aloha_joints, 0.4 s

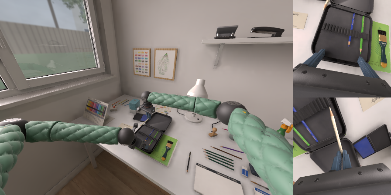R joints 87 13 -94 78 80 -86 -80, 875 97 100, 11 -8 -99, 55 83 0, 7. L joints 75 54 -97 132 39 -66 67, 639 132 51, 52 -22 -83, -39 -92 0, 104. Torso joints 588. Base. Camera 152 16 640, 89 13 -43, 14 -99 0
[1.316, 0.936, -1.688, 2.311, 0.680, -1.153, 1.165, 0.94, 1.513, 0.224, -1.647, 1.362, 1.399, -1.492, -1.402, 0.06, 0.588, 0.000, 0.000, 0.000]

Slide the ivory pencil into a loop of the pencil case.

[1.309, 0.930, -1.696, 2.300, 0.682, -1.152, 1.162, 0.94, 1.484, 0.188, -1.656, 1.295, 1.372, -1.441, -1.610, 0.00, 0.587, 0.000, 0.000, 0.000]
